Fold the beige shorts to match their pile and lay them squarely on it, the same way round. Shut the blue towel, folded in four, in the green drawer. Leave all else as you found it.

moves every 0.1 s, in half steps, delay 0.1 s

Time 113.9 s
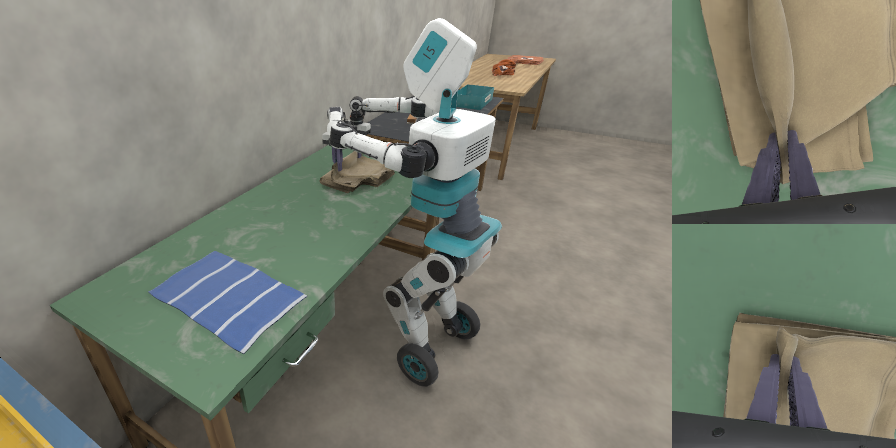C531 R522704745502600498585497447012e594636728 L497704706503600498585497447010e502635632

R480520512 L480522512
R483518511 L483518511
R491510509 L490512506
hold
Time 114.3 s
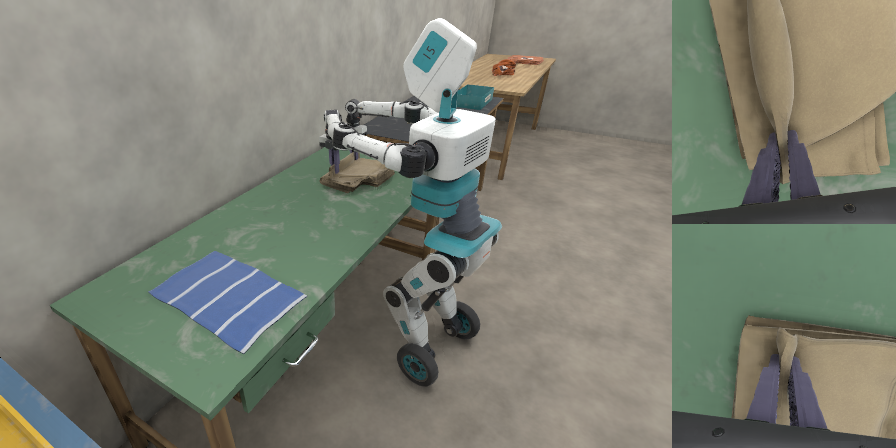C531 R518708747503600497584496446012e585640719 L494708708503600498585496447010e504638635

hold
hold
R496502503500500500540 L495500502501500503540
R493500505503500504540 L491500504503500504540
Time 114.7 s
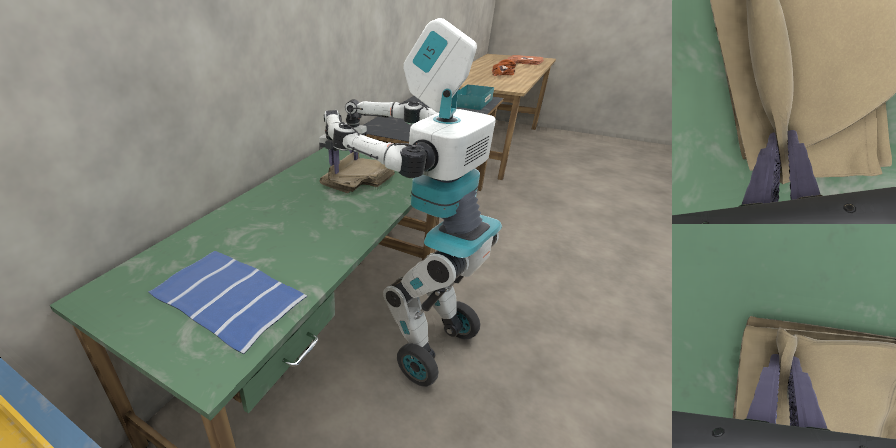C531 R518708748503600498584496447012e584640718 L493708708503600498585497447010e504638635

R489498508505500507540 L485498506503500506540
R484496512504500509540 L481496510506500510540
R482496513506500510540 L480496512506500510540
R479496509507500508536 L483498511506500510535
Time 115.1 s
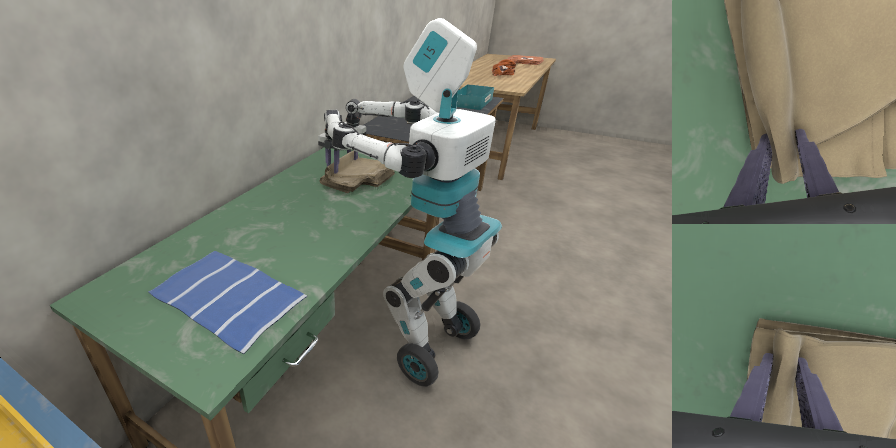C531 R516707750499600501585501447029e586639720 L491707710498600501585502447031e504637635

R486498508505500507500 L488498509505502507500
R491498504 L492498507503500504500
R496498503501500503500 L496498503501500503500
R498500499
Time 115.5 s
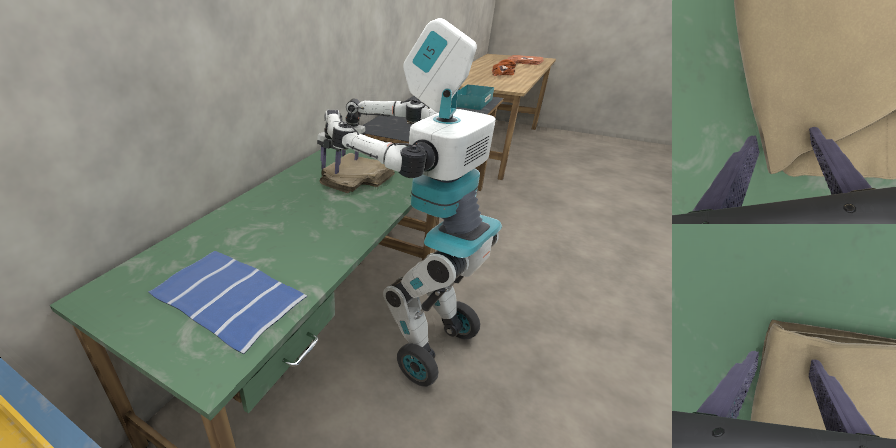C531 R513707751494600504584508447065e587639721 L487707711493600504584508447066e504637634

hold
hold
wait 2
R498496499502500501500 L499496502
R497492501 L496490503502498501500
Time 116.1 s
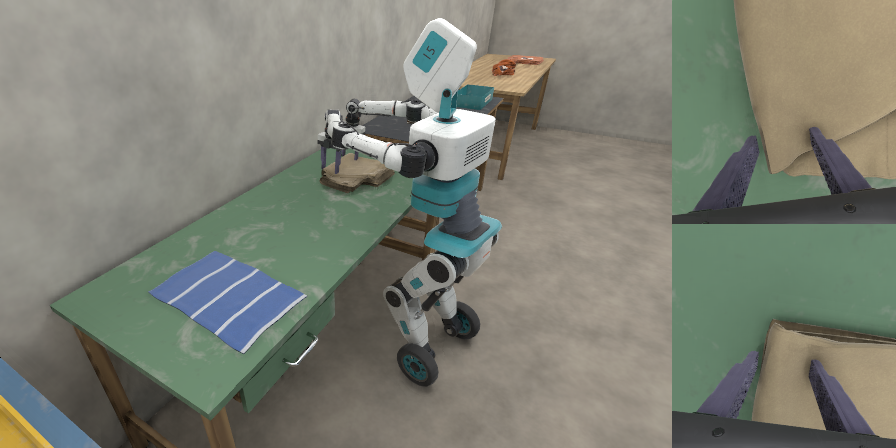C531 R513707751493600504584508447065e588639722 L487707711492600504584509447066e503637634

R494482503503500504500 L493482505504498505500
R488476505505500507500 L489476508505500507500
R484478512506500510500 L485478510507500508500
R480484516505500512500 L479484514506500510500
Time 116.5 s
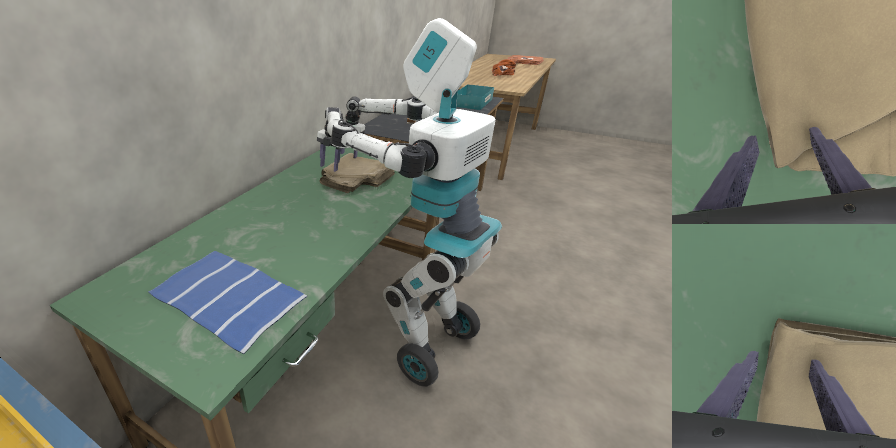C531 R511703752490599507584512447065e589637723 L486703713489599507584513448066e503634633

R474492515507500513500 L474494515506500510500
R473502517508500511500 L474502518508500511500
R476512514505500507500 L476512514505500507500
R481516510 L484516509503500504500
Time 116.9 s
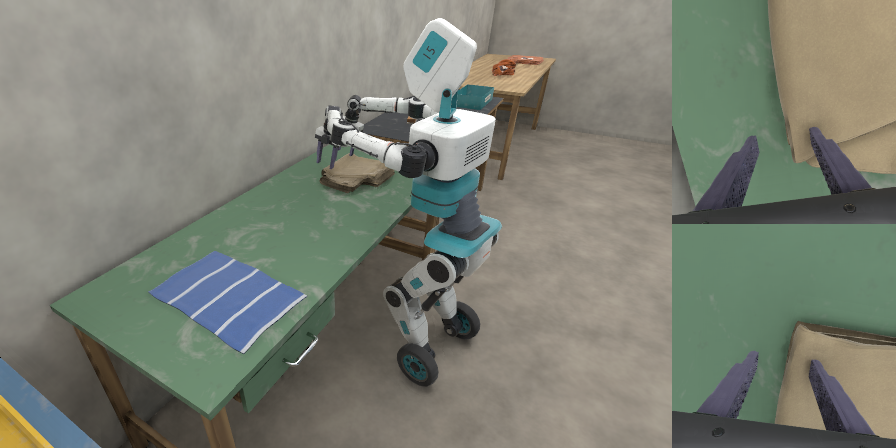C531 R506701756481597512582522448065e590636724 L481701716481597512583522449066e503634633

R490516506 L492516507
R497512501 L496512503
hold
hold
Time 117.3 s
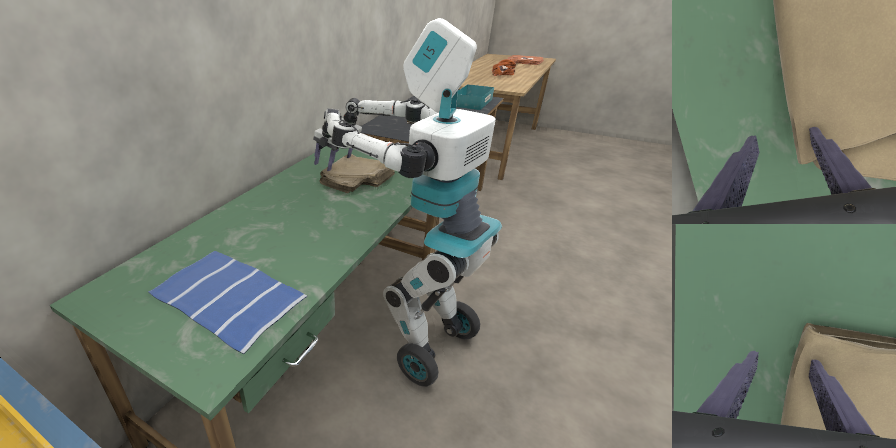C531 R503704757480597513582524448065e587639721 L478704717480597513583524449066e504636634

hold
R499502502
R499504502502500501500 L500504500499502502500
R500506500 L500508500
R501508503 L500510500
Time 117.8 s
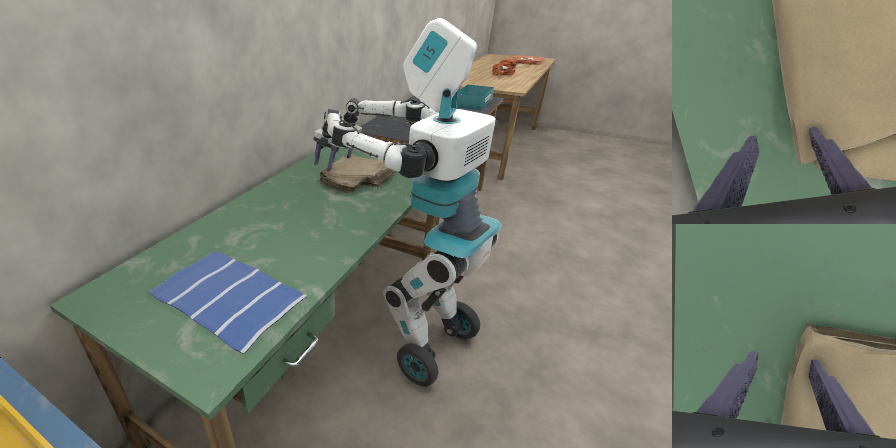C531 R503705757480597513582524448065e587639721 L478705717479597513582524448066e504636634

R499512502 L498512499
R498514499 L497514501
R499514502 L497514501
R499512502 L500512500
